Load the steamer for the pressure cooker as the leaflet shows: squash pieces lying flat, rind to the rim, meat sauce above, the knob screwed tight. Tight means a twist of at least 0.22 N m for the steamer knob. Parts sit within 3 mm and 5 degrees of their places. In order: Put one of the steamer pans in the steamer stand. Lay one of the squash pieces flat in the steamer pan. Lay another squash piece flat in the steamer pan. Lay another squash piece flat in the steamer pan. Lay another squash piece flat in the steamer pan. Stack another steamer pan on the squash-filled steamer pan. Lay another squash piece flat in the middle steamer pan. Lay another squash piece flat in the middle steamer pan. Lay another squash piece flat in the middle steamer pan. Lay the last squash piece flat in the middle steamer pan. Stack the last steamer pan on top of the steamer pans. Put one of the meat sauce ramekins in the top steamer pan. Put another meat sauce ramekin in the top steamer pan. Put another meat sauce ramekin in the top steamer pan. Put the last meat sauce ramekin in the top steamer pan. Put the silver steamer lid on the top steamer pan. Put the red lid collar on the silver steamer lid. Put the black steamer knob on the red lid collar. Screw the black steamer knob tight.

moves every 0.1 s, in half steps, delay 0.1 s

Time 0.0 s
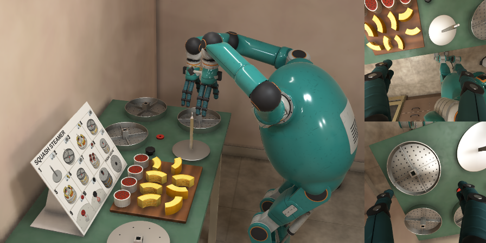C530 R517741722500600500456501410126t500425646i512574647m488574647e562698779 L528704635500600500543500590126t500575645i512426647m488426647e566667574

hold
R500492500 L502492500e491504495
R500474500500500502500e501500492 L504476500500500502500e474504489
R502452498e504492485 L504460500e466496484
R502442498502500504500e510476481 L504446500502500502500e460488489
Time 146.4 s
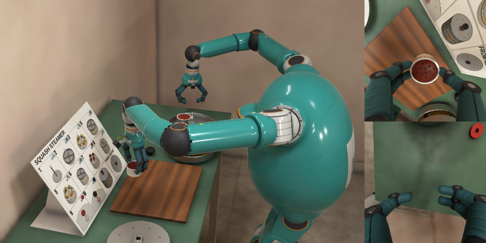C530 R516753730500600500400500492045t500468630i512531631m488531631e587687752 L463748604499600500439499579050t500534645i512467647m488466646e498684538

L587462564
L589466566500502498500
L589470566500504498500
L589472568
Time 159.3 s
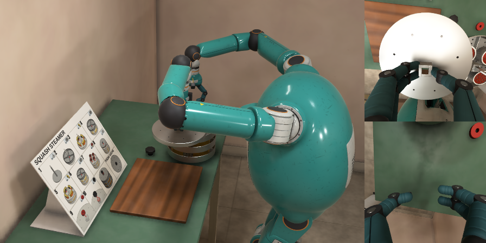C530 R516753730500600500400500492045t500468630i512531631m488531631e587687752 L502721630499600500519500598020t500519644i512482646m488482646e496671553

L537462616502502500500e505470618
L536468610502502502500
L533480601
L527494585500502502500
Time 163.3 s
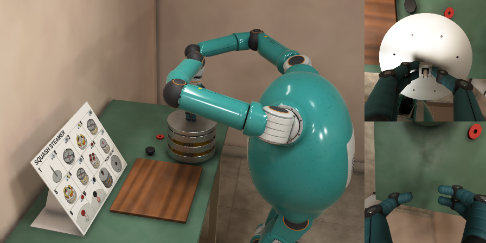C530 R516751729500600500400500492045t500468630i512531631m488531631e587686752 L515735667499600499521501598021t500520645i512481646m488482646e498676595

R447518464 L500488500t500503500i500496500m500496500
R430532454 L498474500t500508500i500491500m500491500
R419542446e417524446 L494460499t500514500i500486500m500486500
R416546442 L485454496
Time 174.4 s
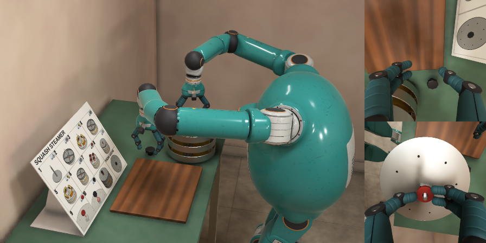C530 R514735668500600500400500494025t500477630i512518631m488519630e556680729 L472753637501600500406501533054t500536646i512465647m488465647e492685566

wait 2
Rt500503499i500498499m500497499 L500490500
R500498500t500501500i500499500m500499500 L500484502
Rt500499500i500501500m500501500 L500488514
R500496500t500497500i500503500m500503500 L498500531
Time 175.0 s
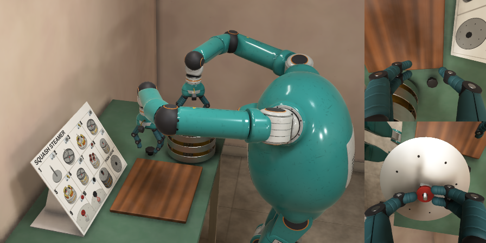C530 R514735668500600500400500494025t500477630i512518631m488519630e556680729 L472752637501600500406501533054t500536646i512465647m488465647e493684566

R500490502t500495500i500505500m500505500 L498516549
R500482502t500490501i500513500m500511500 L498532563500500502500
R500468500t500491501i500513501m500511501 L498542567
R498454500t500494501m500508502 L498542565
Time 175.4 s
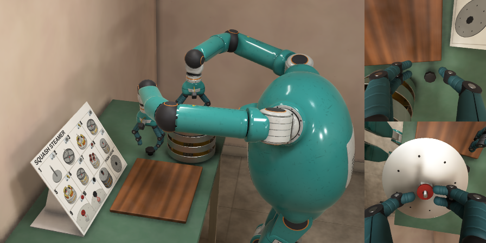C530 R515733668500600500400500494035t500472630i512523631m488525630e557679730 L472755647501600500406501533054t500536646i512465647m488465647e493686576

R500454500502500498500 L497536555
R500462498 L497528543
R500474498500500500500m500501500 L499518526
R500486500 L500510514
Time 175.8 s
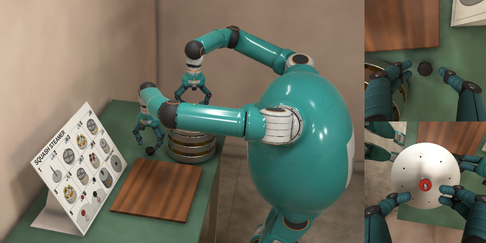C530 R514724668501600500400501494050t500466631i512533632m488532632e556674728 L472762659501600500406501533054t500536646i512465647m488465647e495692589

R500492500
R500496500 L500502504
hold
hold
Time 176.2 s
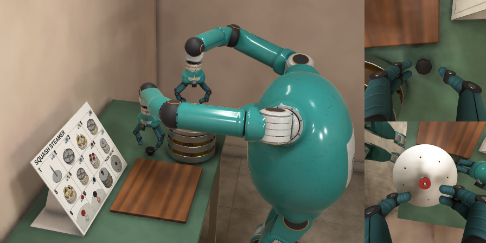C530 R514722668500600500400500494050t500466631i512533632m488533632e557673728 L472764661500600500406500533054t500536646i512465647m488465647e496693591

hold
L504508503500490502500t500497500i500502500m500502500
L507518507500482502500t500490498i500507499m500507499
L507526505t500496499i500503500m500503500
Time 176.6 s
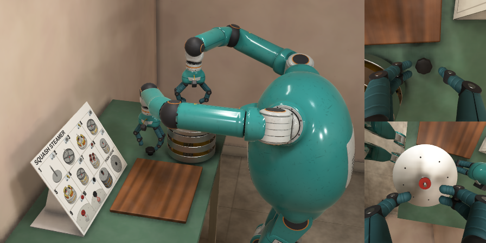C530 R514722668500600500400500494050t500466631i512533632m488533632e557673728 L472765661500600500404500529051t500535646i512466647m488466647e496693591

L502528502500496500500t500490498i500508499m500508499
L500522500t500503501i500499501m500499501
L500512500i500498500
hold
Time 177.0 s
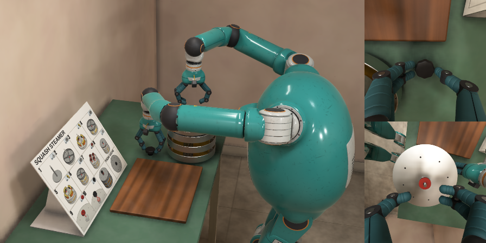C530 R514722668500600500400500494050t500466631i512533632m488533632e557673728 L473770662500600500403500525041t500529645i512471647m488471647e496696592

L500502500m500499500
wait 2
Lt500495500i500504501m500505500
Li500505500
L500500500500500498500t500495500i500505500m500506500
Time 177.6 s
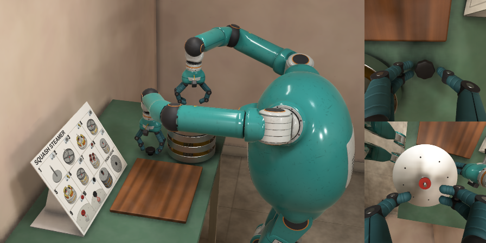C530 R514722668500600500400500494050t500466631i512533632m488533632e557673728 L473770662500600500403500525045t500532646i512469647m488470647e496696592

Lt500494500i500505500m500506500
Lt500495500i500505500m500506500
Lt500497500i500505500m500506500
Lt500497499i500502499m500503499
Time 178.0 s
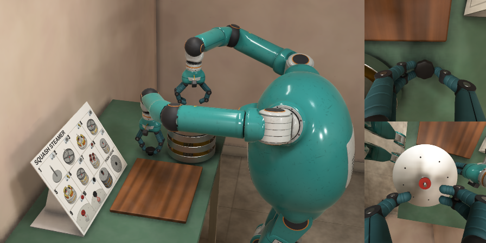C530 R514722668500600500400500494050t500466631i512533632m488533632e557673728 L473770662500600500403500525033t500526646i512475647m488476647e497696593

Lt500492497i500505498m500506498
Lt500486496i500508498m500509497
Lt500485495i500509497m500511496
R500500502 L500498500i500510498
R505502511 L500486500i500510497
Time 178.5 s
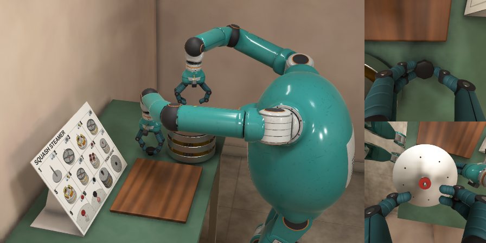C530 R514722668500600500400500494050t500466631i512533632m488533632e557673728 L473770662500600500403500525031t500524645i512476646m488477647e497696593

R511508527 L500468500m500511497
R521514552 L500440500500498500500
R530520577 L500414500500492500500
R538526598 L502392502500476500500
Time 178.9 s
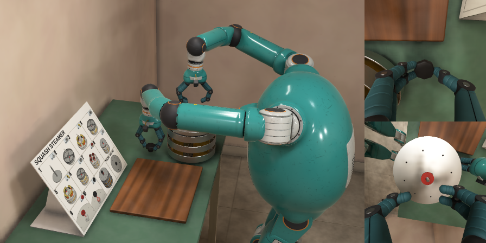C530 R517723674500600500400500494050t500466631i512533632m488533632e561675733 L473764662500600500403500525030t500524645i512476646m488477647e496693592

R542532610e590512571 L506384503500462500500
R545532615e599508566 L517390504500458500500
R545532617e604508558 L527406505500460500500
R545532615e605506547 L541424509500462500500
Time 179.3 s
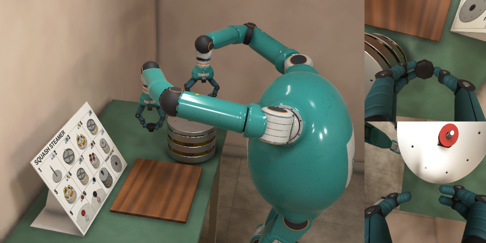C530 R526730696500600500400500494050t500466631i512533632m488533632e580678748 L475740662500600500400500502030t500524645i512476646m488477647e496680590

R544530613 L556436515500462500500
R541528606 L575450519500460500500
R536524594 L592458523502456498500
R529520575 L595470522502458498500
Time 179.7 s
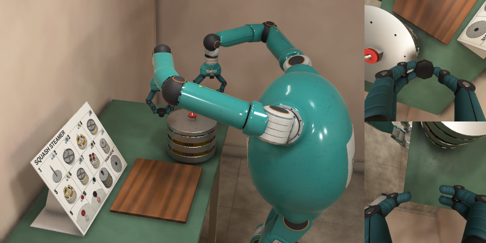C530 R536736721500600500400500494050t500466631i512533632m488533632e602678756 L487725665499600500404499473030t500524645i512476646m488477647e498671591

R521516558 L592476523500462498500
R515510538 L577484519500474498500e517472522
R509506523 L562488514500484500500e514476518
R503504510 L541490509
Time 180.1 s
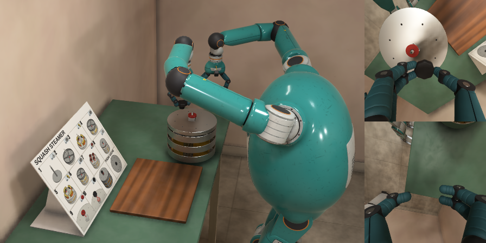C530 R542740734500600500400500494050t500466631i512533632m488533632e612678757 L506720669499600500414499449030t500524645i512476646m488477647e501664595

L525496507
L510496503500500498500
R500498500 L504498501
hold
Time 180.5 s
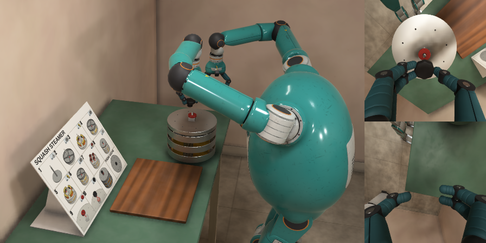C530 R542740735500600500400500494050t500466631i512533632m488533632e613678757 L512718671499600500416499446030t500524645i512476646m488477647e502662597

hold
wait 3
L502502498
L503504494
L505506491
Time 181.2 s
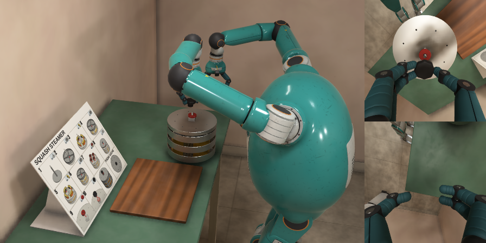C530 R542740735500600500400500494050t500466631i512533632m488533632e613678757 L513719670500600500416499446030t500524645i512476646m488477647e502662597

L505506491
L507506491
L505506491
L505508493
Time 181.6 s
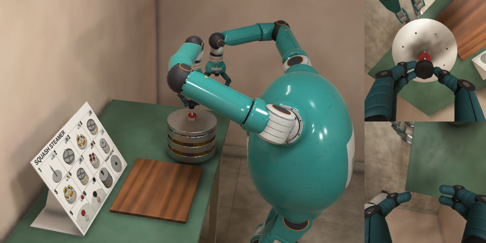C530 R542740735500600500400500494050t500466631i512533632m488533632e613678757 L514720668499600500416499446030t500524645i512476646m488477647e502663595

L503508496
L503510496
L501510496
L500510498
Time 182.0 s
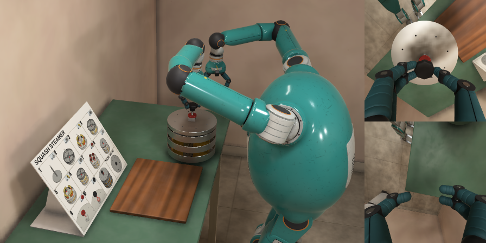C530 R542740735500600500400500494050t500466631i512533632m488533632e613678757 L515722667499600500416499446030t500524645i512476646m488477647e501663594

L500510500
L500510502
L500510502
L500512500
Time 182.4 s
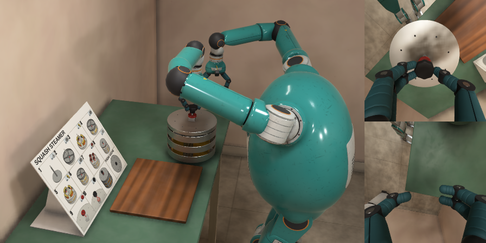C530 R542740735500600500400500494050t500466631i512533632m488533632e613678757 L515724667499600500416499446030t500524645i512476646m488477647e501664594

L500510498
L500506500
hold
L500500500
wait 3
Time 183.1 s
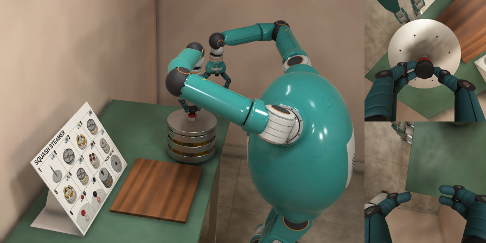C530 R542740735501600500400501494050t500466631i512533632m488533632e613678757 L514725667499600500416499446030t500524645i512476646m488477647e500665594

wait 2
L500500500500504500500
L502500500500528500500t500484495i500512497m500513496
L502500500500556500500
L502500500500582500500t500483494
L502500502500602502500
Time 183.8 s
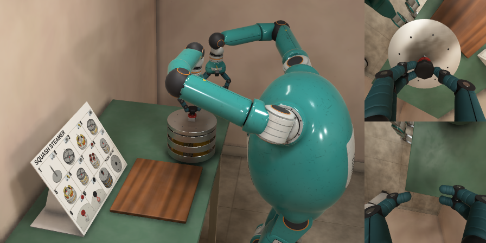C530 R542740735501600500400500494050t500466631i512533632m488533632e613678757 L514725667499600500407500464030t500524645i512476646m488477647e500666594

L504500500500610502500
L504500500500612500500m500513496
L504502500498612500500
L504500500498612500500
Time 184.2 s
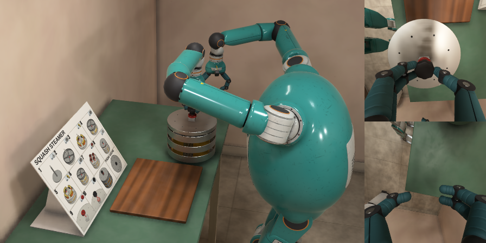C530 R542740735500600500400500494050t500466631i512533632m488533632e613678757 L515725668500600501409499541030t500524645i512476646m488477647e499670594

L504500500498612500500
L504502500500612500500
L504500498500612500500
L504500498500612502500
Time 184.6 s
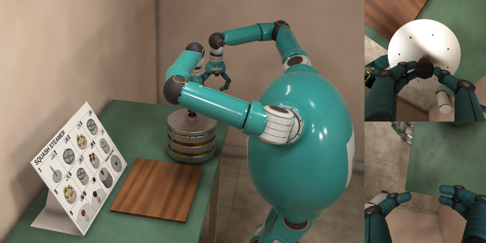C530 R542740735500600500400500494050t500466631i512533632m488533632e613678757 L515726668500600501469500595030t500524645i512476646m488477647e498673594

L504502498500612502500
L504500498498610500500
L502500498498610500500
L502500498500612500500
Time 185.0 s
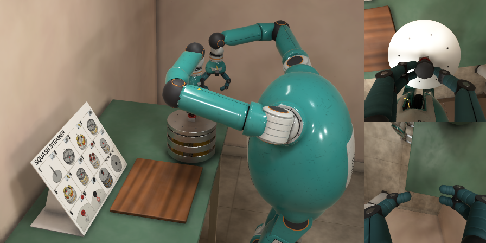C530 R542740735500600500400500494050t500466631i512533632m488533632e613678757 L515726667501600500549499587030t500524645i512476646m488477647e498676595

L502500498500612500500
L502500498498612500500
L500500498498612500500
L500500498500612500500
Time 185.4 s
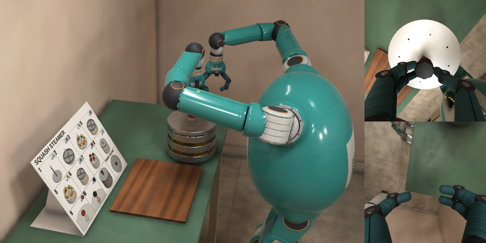C530 R542740735501600500400501494050t500466631i512533632m488533632e613678757 L515726667501600500597499523030t500524645i512476646m488477647e498678595

L500500498500610500500
L500500500498610502500
L500500500498612502500
L500500500500612500500
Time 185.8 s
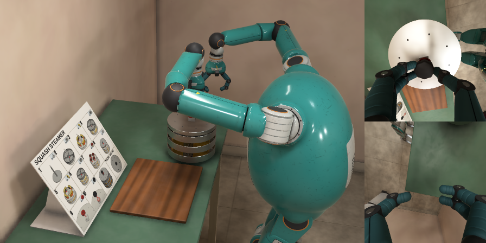C530 R542740735501600500400500494050t500466631i512533632m488533632e613678757 L515726667500600499583499444030t500524645i512476646m488477647e498680595

L500500500500612500500
L500500502498604500500
L500500502498566500500
hold
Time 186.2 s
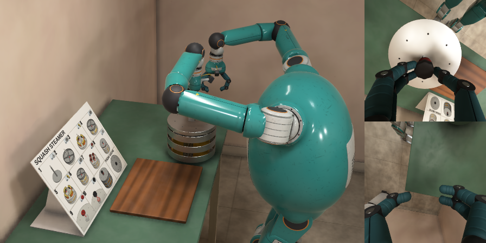C530 R542740735501600500400501494050t500466631i512533632m488533632e613678757 L514726667500600499516499401030t500524645i512476646m488477647e498681596

hold
hold
L502500500500494500500t500492497i500507498m500507498
L502500500500484500500t500499500i500501500m500501500
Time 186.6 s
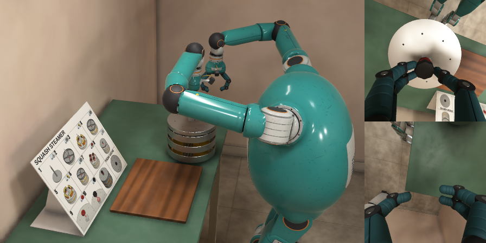C530 R542740735501600500400501494050t500466631i512533632m488533632e613678757 L514726667500600499506499400030t500524645i512476646m488477647e498682596

L502500500500462500500t500501500i500498500m500499500
L502500500502440500500t500502500i500497500m500497500
L502500500502416500500t500503500i500496500m500496500
L502500500502400500500t500503500
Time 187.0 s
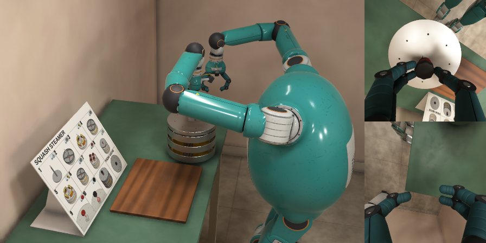C530 R542740735500600500400500494050t500466631i512533632m488533632e613678757 L515726667500600499531499405035t500526646i512474647m488474647e498681596

L502500502502394500500i500499500
L502500502500392500500
L500500502500392500500t500501500
L500500502502392500500
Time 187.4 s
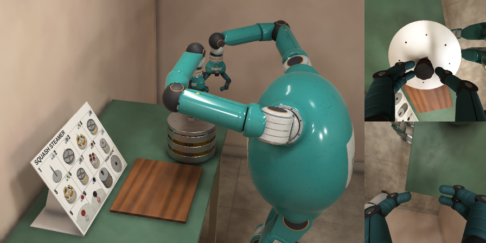C530 R542740735500600500400500494050t500466631i512533632m488533632e613678757 L515726667500600499589500454040t500529646i512472647m488472647e498680596

L500500502502392500500
L500498502502392500500
L498500500500392500500
L498500500500392500500
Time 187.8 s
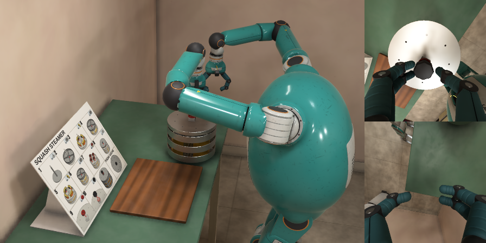C530 R542740735500600500400500494050t500466631i512533632m488533632e613678757 L515726668500600500595500532040t500529646i512472647m488472647e498678596

L500500500502392500500
L500500500502392500500e501484496
L500500500500392498500
L498500500500392498500
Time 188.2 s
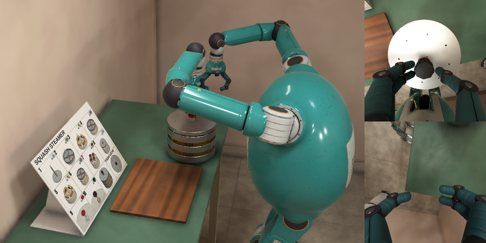C530 R542740735500600500400500494050t500466631i512533632m488533632e613678757 L515726667500600500542500591040t500529646i512472647m488472647e498676595

L498500500502392500500
L498500500502392500500
L500500498500394500500
L500500498500392500500
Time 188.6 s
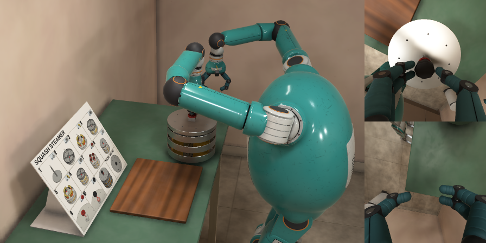C530 R542740735500600500400500494050t500466631i512533632m488533632e613678757 L515726668500600500464500593040t500529646i512472647m488472647e498673595

L500500500500392500500
L500500500502390498500
L500500500502392500500
L500500498500392500500
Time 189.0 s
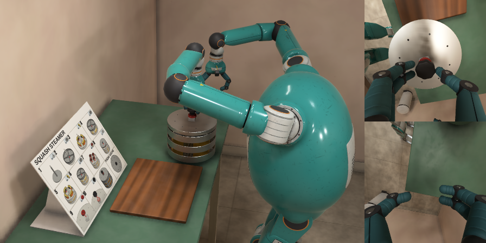C530 R542740735500600500400500494050t500466631i512533632m488533632e613678757 L515726667500600500408500538040t500529646i512472647m488472647e499671594

L500500498500392498500e506478497
L500500500502392498500
L500500498502392500500
L500500498500400500500
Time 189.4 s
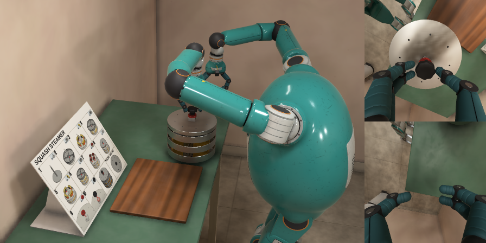C530 R542740735500600500400500494050t500466631i512533632m488533632e613678757 L515726667500600500408500460040t500529646i512472647m488472647e500667594

L500498500500438500500
L500500502500476500500
L500500500
hold
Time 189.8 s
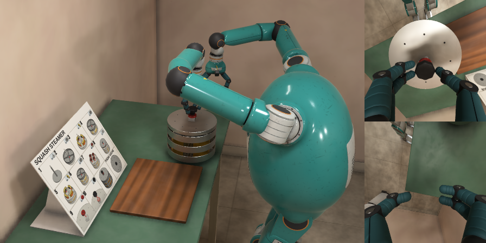C530 R542740735501600500400501494050t500466631i512533632m488533632e613678757 L515726667500600500438500422040t500529646i512472647m488472647e501664594

Lt500496500i500504500m500505500
L500500500500504500500t500495500i500505500m500506500
L500500500500508500500t500495500i500505500m500506500
L500500500500516500500t500499500i500505500m500501500
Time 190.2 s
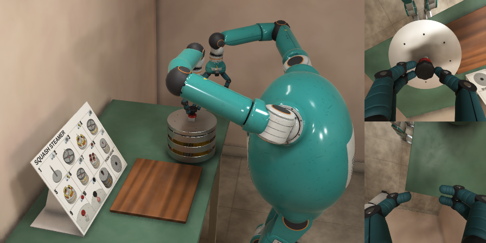C530 R542740735500600500400500494050t500466631i512533632m488533632e613678757 L515726667500600500436500423034t500526646i512475647m488475647e501664594

L500500500500526500500i500505500
L500500500500546500500t500495498i500503499m500505498
L500502500500568500500t500488497i500506498m500510497
L500502500498586500500t500486496i500508497m500511497
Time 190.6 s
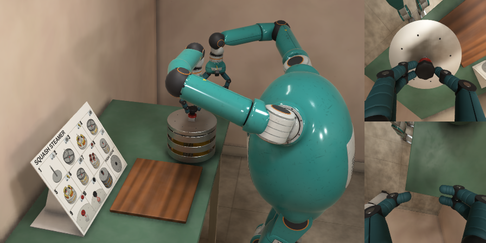C530 R542740735500600500400500494050t500466631i512533632m488533632e613678757 L515726667500600501418500443032t500526646i512477647m488476647e500665593

L502500500498600500500
L502500500500604500500t500487496i500508497
L502500500500606500500t500486495i500509497m500511497
L502500500498606500500t500484495i500510497m500512497
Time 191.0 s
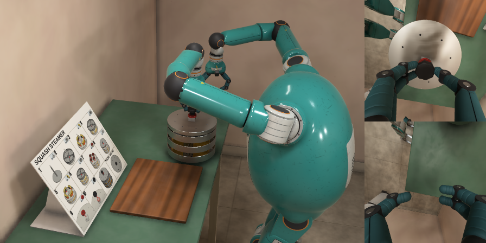C530 R542740735501600500400501494050t500466631i512533632m488533632e613678757 L515726667501600500401500513031t500525645i512478646m488477647e499669594

L502500500498606500500t500483494i500511497m500513496
L502500500500606500500
L504500500500606500500
L504500500500606502500
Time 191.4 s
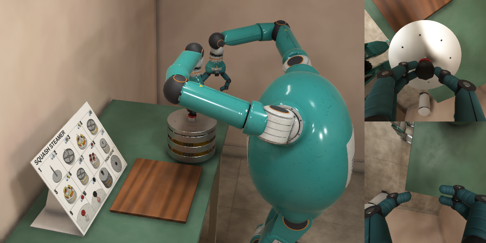C530 R542740735500600500400500494050t500466631i512533632m488533632e613678757 L515726667501600500439500579030t500525645i512478646m488477647e499672594

L504500500498608502500
L504500500498608500500
L502500498498606500500
L502500498500606500500
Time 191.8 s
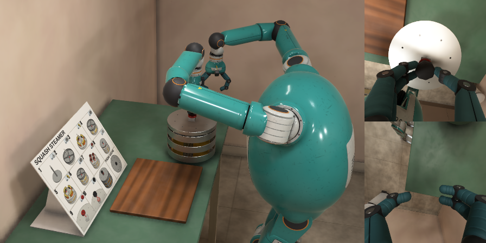C530 R542740735501600500400501494050t500466631i512533632m488533632e613678757 L515726667500600500514500599030t500525645i512478646m488477646e498675595

L504500498500608500500
L502500498498606500500
L502500498498606500500
L502500498498606500500
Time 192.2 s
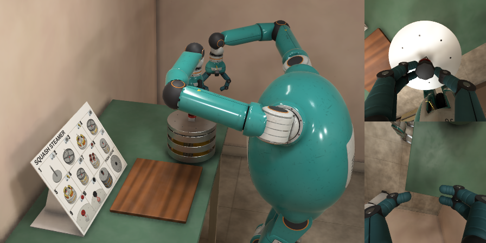C530 R542740735500600500400500494050t500466631i512533632m488533632e613678757 L515726667500600500580500560030t500525645i512478646m488477646e498677595

L502500498500608502500
L502500498500606502500
L500500498498606500500
L500500498498606500500
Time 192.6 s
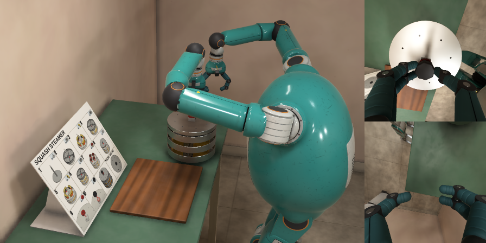C530 R542740735500600500400500494050t500466631i512533632m488533632e613678757 L515726667500600500599500485030t500525645i512478647m488477647e498679595

L500500498498606500500
L500500500500606502500
L500500500500608502500
L500500500500606500500
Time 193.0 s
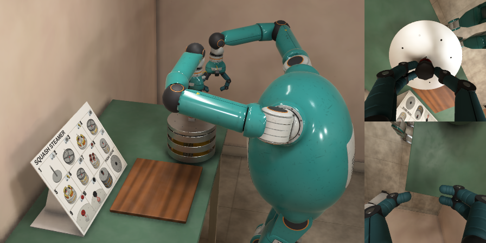C530 R542740735500600500400500494050t500466631i512533632m488533632e613678757 L515726667500600500558501419030t500525645i512478646m488477647e498681595

L500500500498598500500
L500500502500564500500
hold
hold
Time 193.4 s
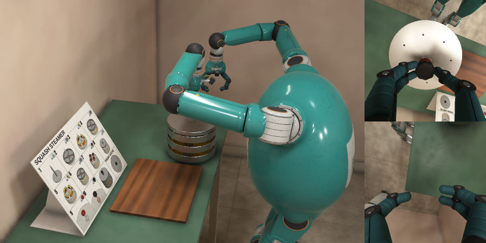C530 R542740735500600500400500494050t500466631i512533632m488533632e613678757 L515726667500600500505500400030t500525645i512478646m488477647e498682595

hold
L500500502500494500500t500487496i500508497m500510497
L500500502500484500500t500496499i500503499m500503499
L500500502500462500500t500501500i500499500m500499500
